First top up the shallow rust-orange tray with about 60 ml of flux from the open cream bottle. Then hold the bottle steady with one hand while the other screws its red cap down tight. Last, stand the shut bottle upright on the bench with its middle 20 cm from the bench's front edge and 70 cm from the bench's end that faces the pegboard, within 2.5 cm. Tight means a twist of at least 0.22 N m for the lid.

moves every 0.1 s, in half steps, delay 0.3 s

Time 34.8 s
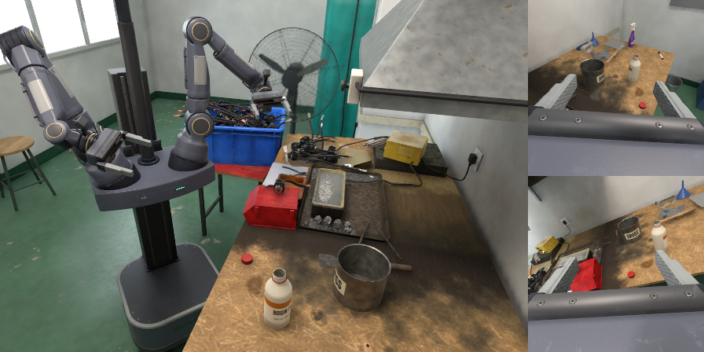C531 R419614462597523489482531407110e325549513 L515608540525524406403505476110e444544577

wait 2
L504502498
L513508495501502502500
R498498501 L520512492502504504500
L529516487504506503500
L537524480505508504500
R500500500 L544530472505510506500
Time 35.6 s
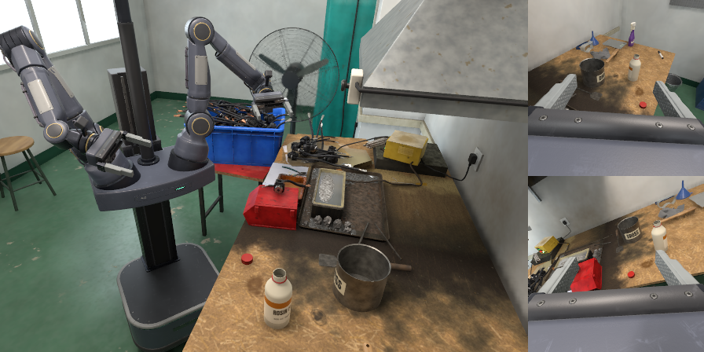C531 R419614462597523489482531407110e325549513 L517610540524524406403504477110e446544578

L548536463505510504500
L552542452505510504500
L552548441507512505500
L552554427509512504500e587532493
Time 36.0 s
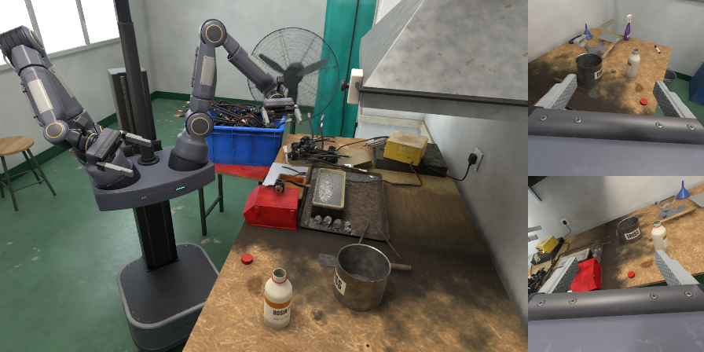C531 R419614462597523489482531407110e325549513 L526616534516529406401501484110e457546582

L550560410508514503500e592540477
L543564396508514503500e591546466
L533568387508514503500e587550459
L523570377509514500500e582554445
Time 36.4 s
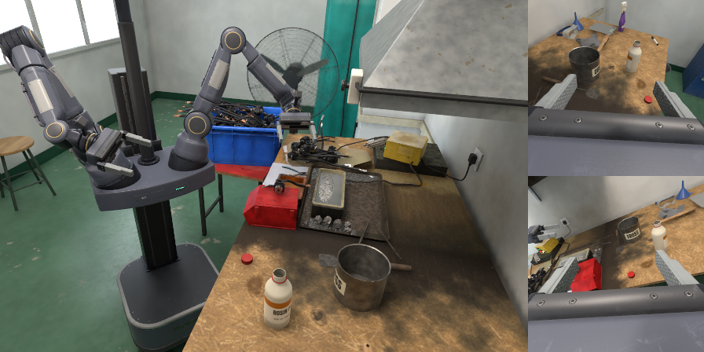C531 R419614462597523489482530407110e325549513 L538627520506534406400498493110e476552583

L512574367509514500500e573558432
L499574360508514498500
L486570363508512498500
L473566367508512498500
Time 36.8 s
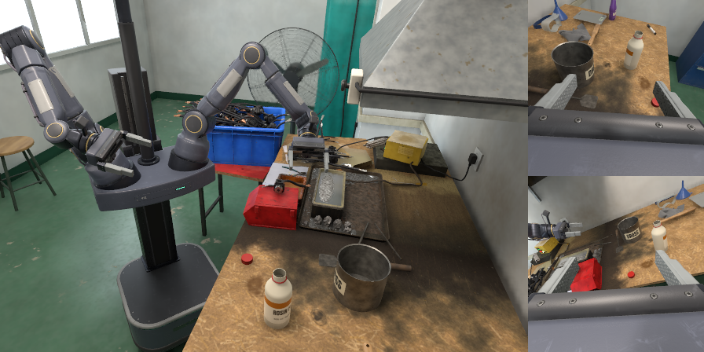C531 R420614462597523489482530407110e325549513 L545643494494540408400497505110e496563574

L462566368505512497500
L456560378504510495500
L452556392504508495500
L449550403505506497500
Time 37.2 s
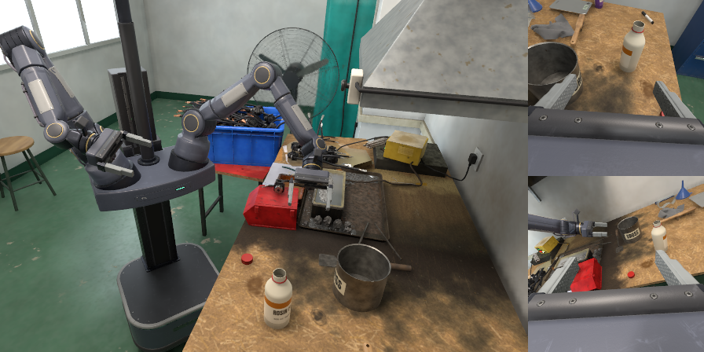C531 R420614461597523489482530407110e325549513 L542659463485545412401497516110e507577556

L449544416504506498500
L457534435503506496500
L462526450
L471518463501502497500
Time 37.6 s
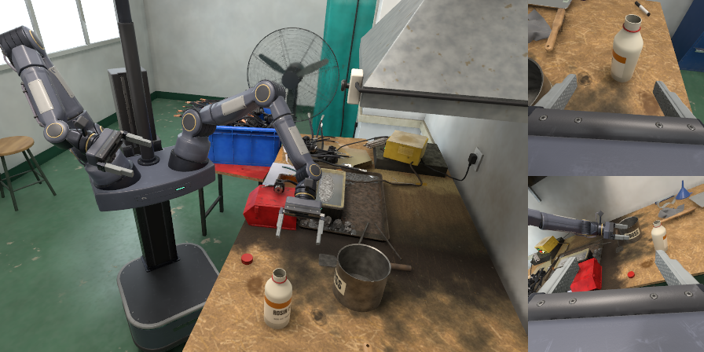C531 R420614461597523489482531407110e325549514 L531671439480548415402498522110e510589539

L483510480
hold
L498500501
hold
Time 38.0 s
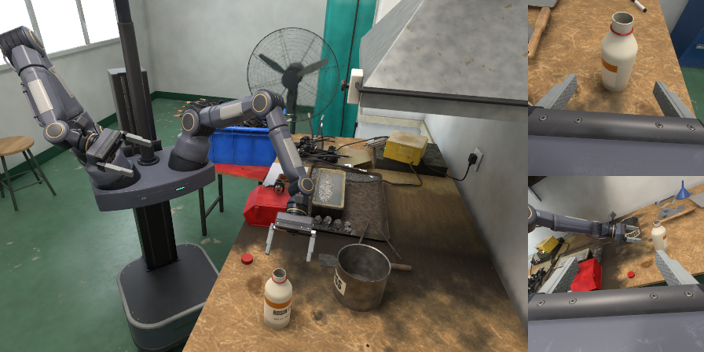C531 R419614461597523489482531407110e325549514 L524677429478550416403500525110e508595530

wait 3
L499496503
L497496504
L497496504
hold
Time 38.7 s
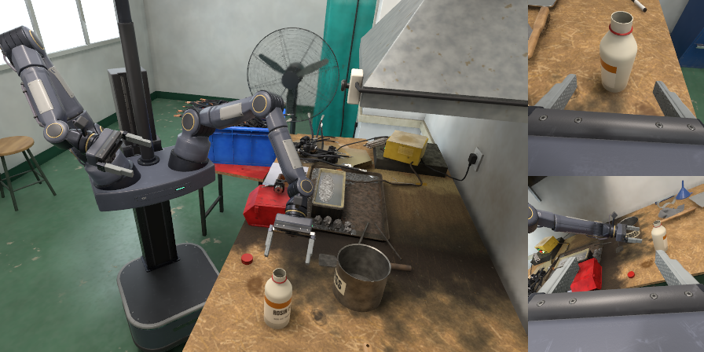C531 R419614461597523489482531407110e325549514 L524677428479550416403500525110e508595529

hold
L496508493
L492520481
L488536464
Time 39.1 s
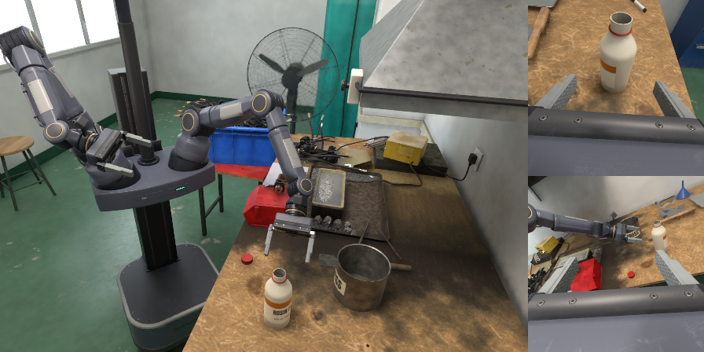C531 R419614461597523489482531407110e325549514 L524677429479550416403500525110e508595529

L486546451
L483554446
L485554445500500500500
L485546447
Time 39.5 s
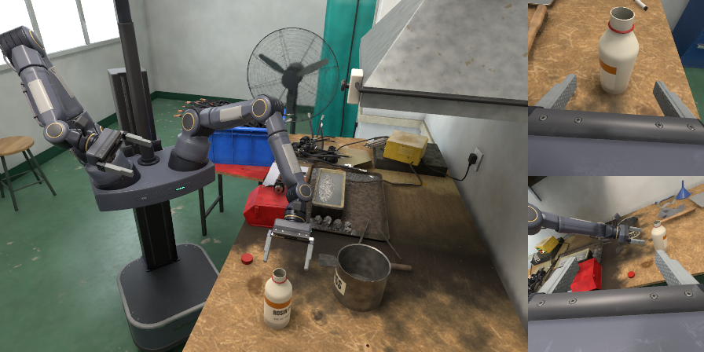C531 R419614462597523489482531407110e325549514 L523681424479550416403500525110e508600525

L485538449
L486530451
L489524458
L490516472
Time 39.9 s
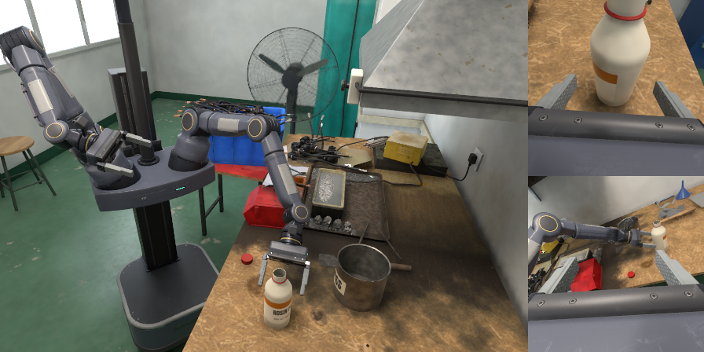C531 R419614461597523489482531407110e325549514 L519693412478550416403500525110e505614515

L493510483
hold
hold
L498498501
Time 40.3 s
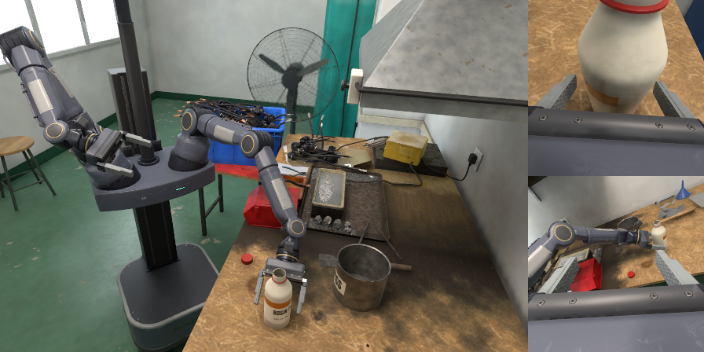C531 R419614461597523489482531407110e325549514 L517699403478550416403500525110e500623508

hold
L499498503500500500460
L499498503500500500460
L499498503500500500460
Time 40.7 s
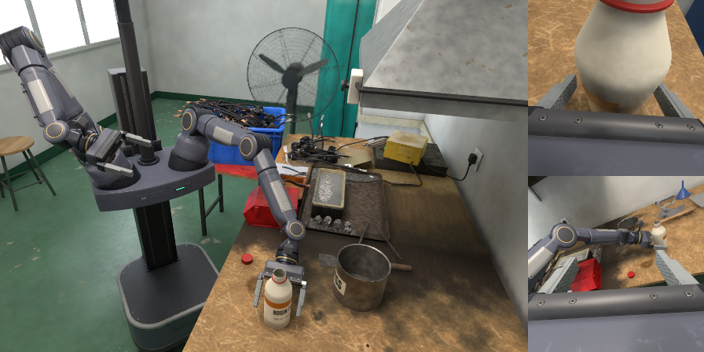C531 R419614461597523489482531407110e325549514 L516700402478550416403500525110e499625507

hold
L499498503500500500460
L498498501500500500460
L498498501500500500460
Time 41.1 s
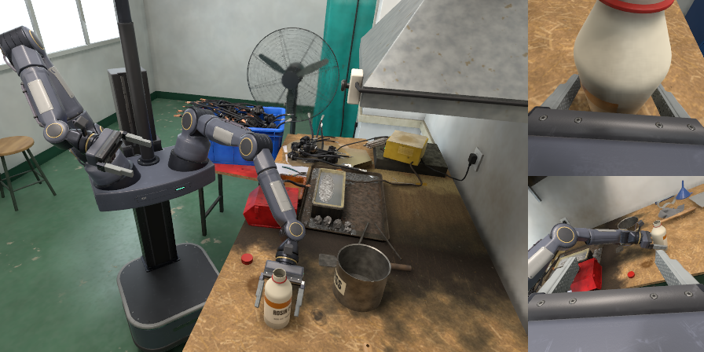C531 R419614461597523489482531407110e325549514 L516700402478550416403500525093e499625507

L498498501500500500490
L499496503500500500490
L499486503500500500490
L501470502
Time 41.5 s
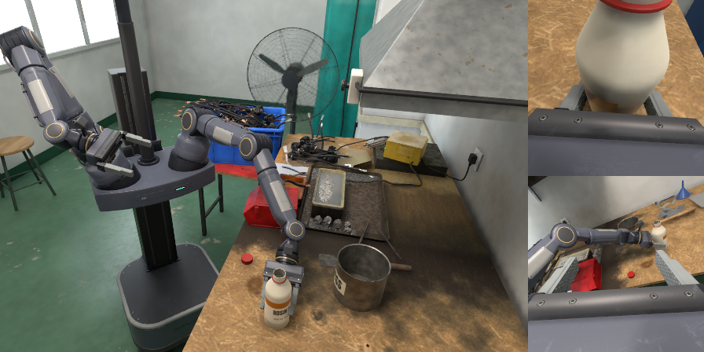C531 R419614461597523489482531407110e325549514 L516700402478550416403500525070e499625507

L500452504
L501438511
L504428520
L506426529
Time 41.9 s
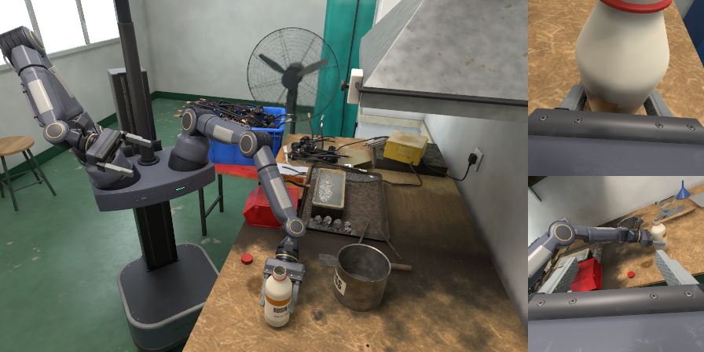C531 R419614461597523489482531407110e325549514 L517696402478550416403500525070e499622508

L507436526
L505448522
L502466517
L501480511
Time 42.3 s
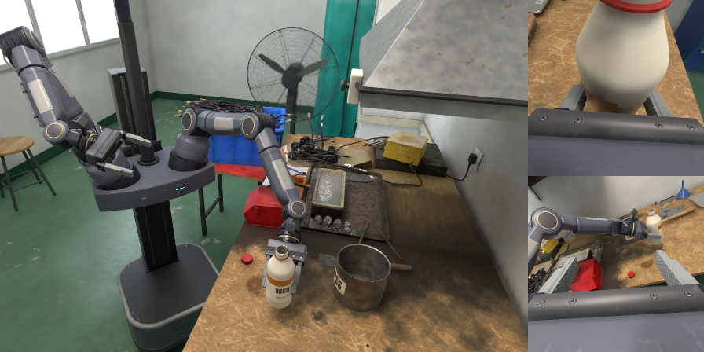C531 R419614461597523489482531407110e325549514 L518681406478550416403500525070e501608512

L500490504
hold
hold
hold
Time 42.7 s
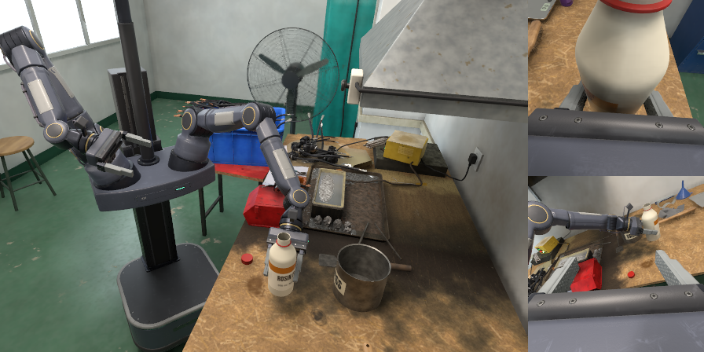C531 R419614461597523489482531407110e325549514 L518675409478550416403500525070e501601515

R506506503496498505500 L497488515
R515516503490494507497 L497478533501498502500
R525526505484490513500 L498464556503496505500
R533534503480488517500 L494454571502494508500e501434549
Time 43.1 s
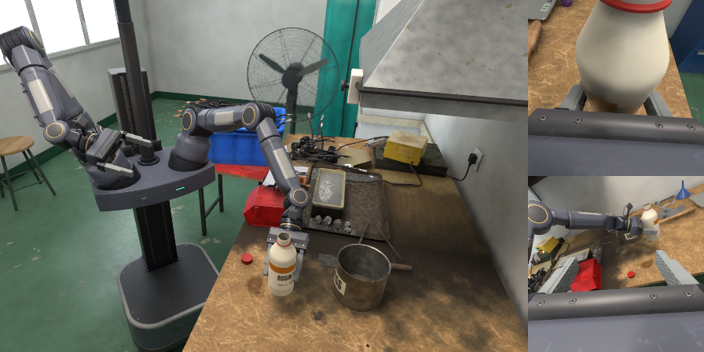C531 R420614461596524489482530406110e325549514 L518675409478550416403500525070e501601515

R538540503475486522500 L492444583503494510500e496424561
R538542503475486522494 L490442589505494509500
R539542505475486522500 L492444592506494511500
R539542505477486521500 L490450593504494512500
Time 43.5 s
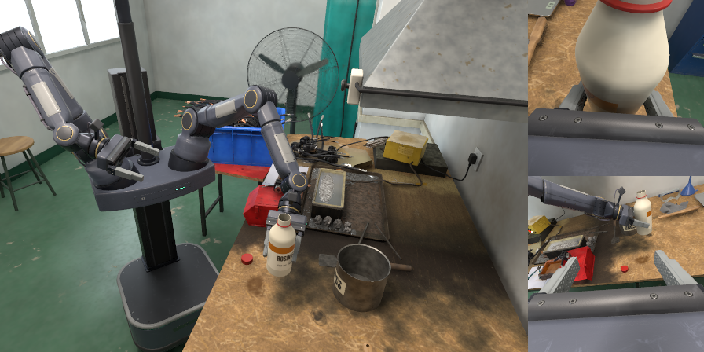C531 R426621462594533493487516402107e327548507 L518666422479550416402495521070e502590524

R537540501477486521500 L491454595505492513500
R537542501475486522495 L491458599507490512500
R538542503475484522500 L491468602507490514500
R538542503477484521500 L491474604507488517500
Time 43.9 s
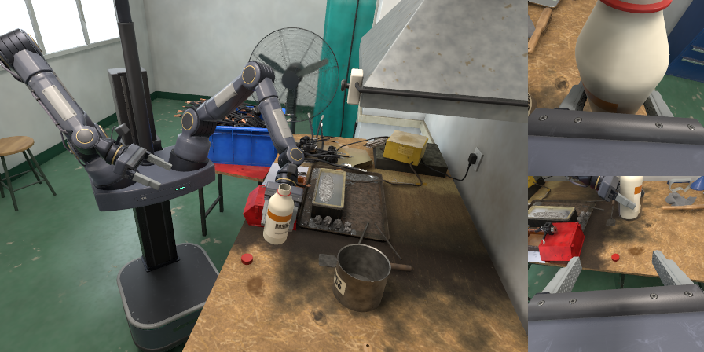C531 R435630462588548496497496400102e334548495 L516655442480552417402487515070e500574540

R538542503477482521500 L491482607508486519500
R538542503480482522496 L492488608509486518500
R537540501480480522500 L491494607509488518500
R537540501479480520497 L492498608508486520500
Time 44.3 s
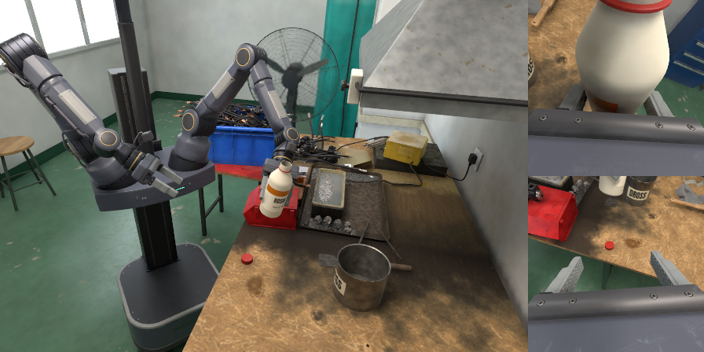C531 R444640462579561496511479403097e343550486 L514649464482554418403475505070e493563555

R537542501481480519500 L492500608508486520500
R537542501482478521500 L490500609510486519500
R537540501483476520500 L489500608509486518500
R536540504484476522495 L490500609508486519500
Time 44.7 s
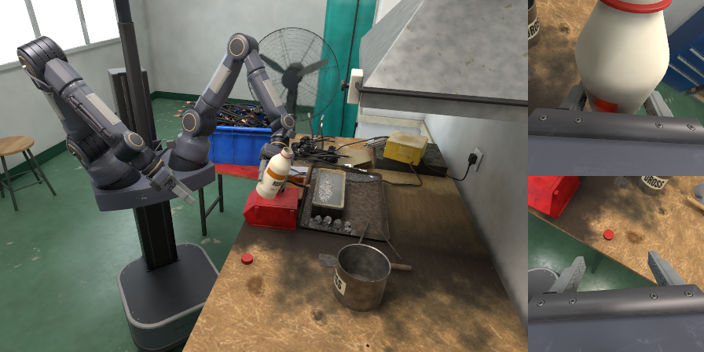C531 R454651462568574497533467412090e363551482 L513648491483557419409460491070e483555570

R535540502484476522500 L491502607508486520500
R535540502485476519500 L491504607508486520500
R534540500487474518500 L489508608510486519500
R534538500488474520495 L488516606510486519500
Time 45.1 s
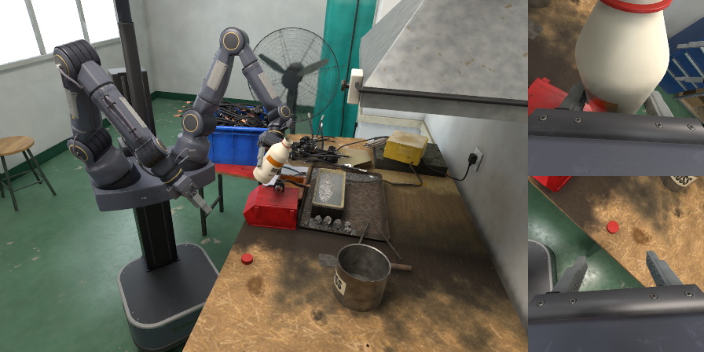C531 R461659463557582499551464422085e378552486 L511648511484559421415450481070e477552577

R534538500486476521500 L489526603509484522500
R535538502485476519500 L491534602509484522500
R535538502488474520500 L490544598510486519500
R534538500490472519496 L490552593510486519500
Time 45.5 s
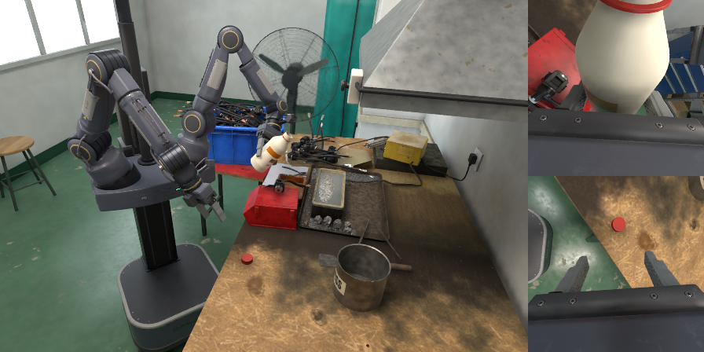C531 R470668462543590500571466438080e395558491 L509651534484562423427440468070e473550580

R536538499491472518500 L491562591510486519500
R534538500492472520497 L492566583509486518500
R535538502494472519500 L490570580508486519500
R535538502496472518500 L492570579508486519500
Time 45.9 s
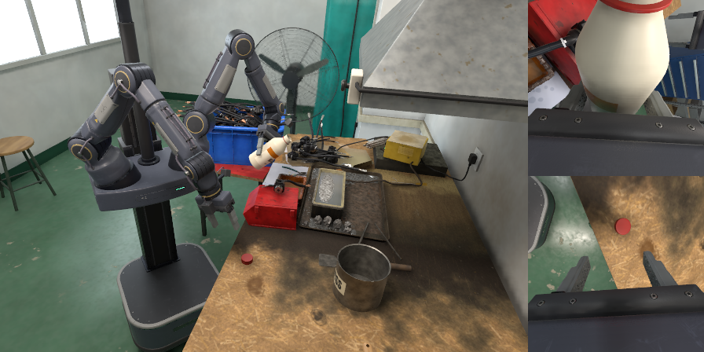C531 R478677462529596499586474457076e410567495 L508662555483564425441433455070e482554580

R534536500497472520500 L491562568508488516500
R532536501497472520496 L492548554507490512500
R530532500499474516500 L495532537506494508500
R525526500500478513500 L496518522505496504500
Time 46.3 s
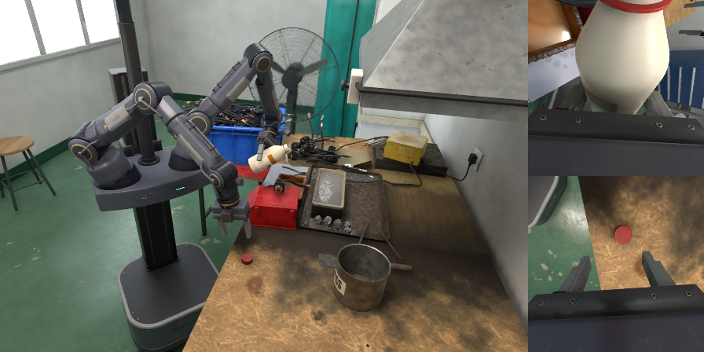C531 R487685463514599500597487478073e422580496 L506677572481566427456428446070e498567582

R516516501499486507500 L496506509
R508510503497490504500
R503502501
hold
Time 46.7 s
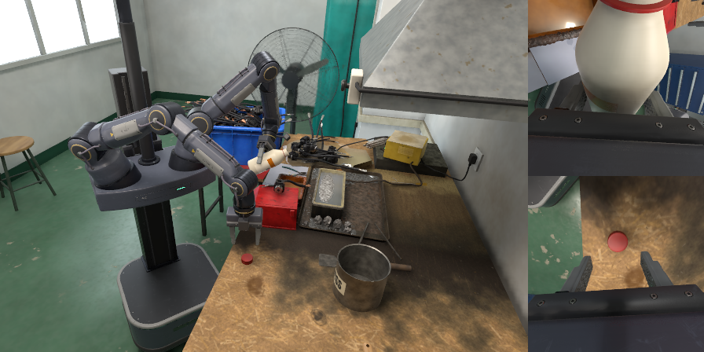C531 R493693463501600500600499497069e431598494 L505684579481568429463428442070e505575585

hold
hold
hold
hold
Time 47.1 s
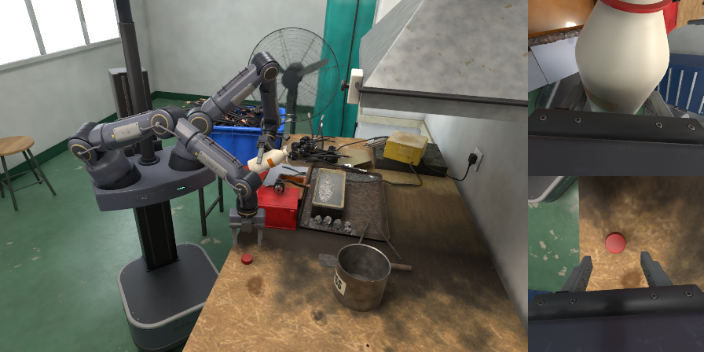C531 R494693463500600500600500499069e431599494 L505684579481568429463428442070e505575585

R496496500
hold
hold
hold
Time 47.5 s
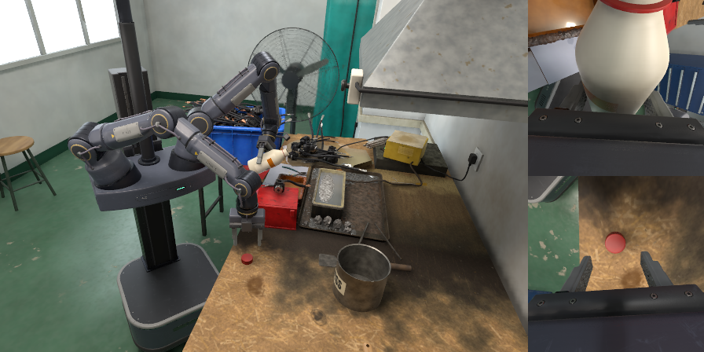C531 R494693463500600500600500499069e431599494 L505684579481568429463428442070e505575585

L496502500499500507500
L491506500499500514500
L488512499499500523500
L487514500500500530500
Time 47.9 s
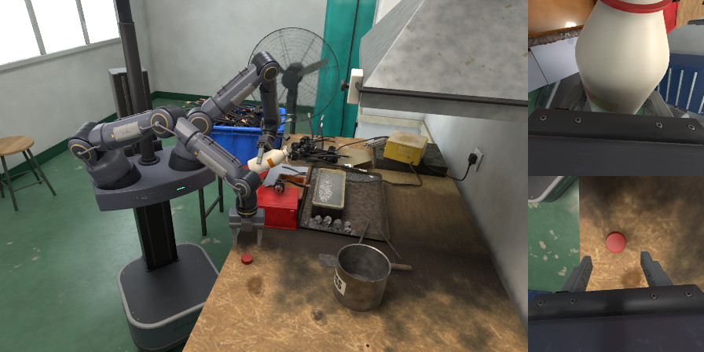C531 R494693463500600500600500499069e431598494 L505684579480567429463428442070e505575585

L487510500500500534500
L489506501499500537500
L494506501499500532500
L496506500500500530500
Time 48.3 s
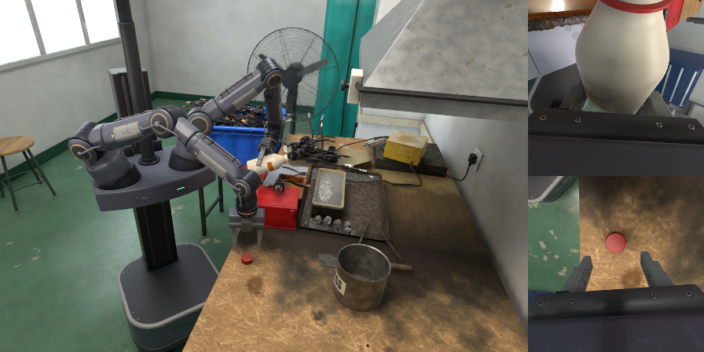C531 R494693463500600500600500499069e431598494 L503687579468562428478422442070e510581584

L497502499500500525500
L498498501499500519500
L498498501499500514500
L498498501500500509500
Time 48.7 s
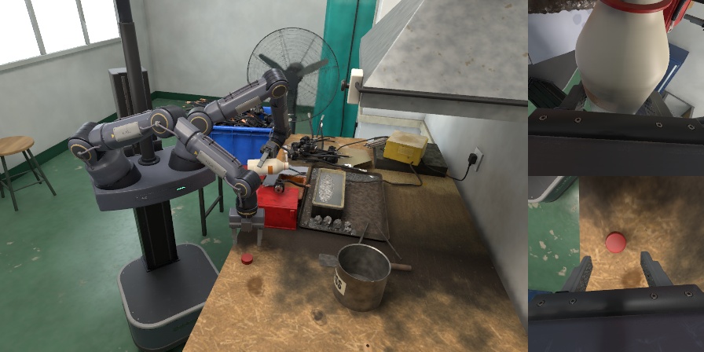C531 R494693463500600500600500499069e431598494 L502689579453552428498418442070e516591582

L498498501500500504500
hold
hold
hold
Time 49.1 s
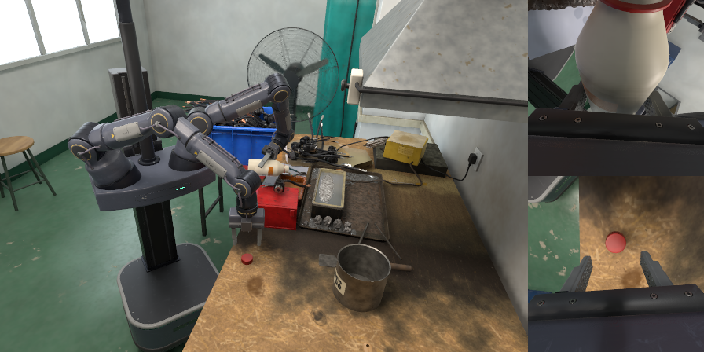C531 R494693463500600500600500499069e431598494 L502689579449547428506418442070e518595582

hold
hold
hold
hold
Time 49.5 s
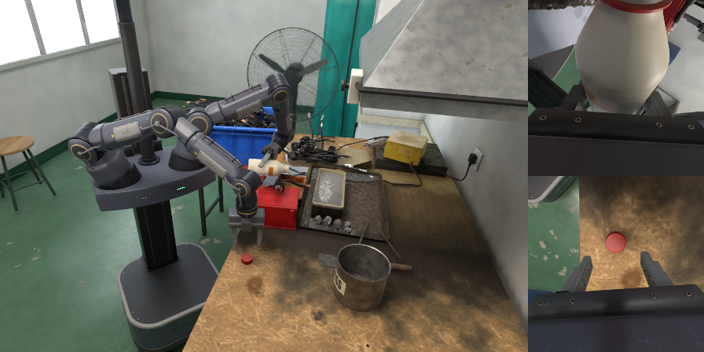C531 R494693463500600500600500499069e431598494 L502689579448546428507418443070e518595582

hold
hold
hold
hold
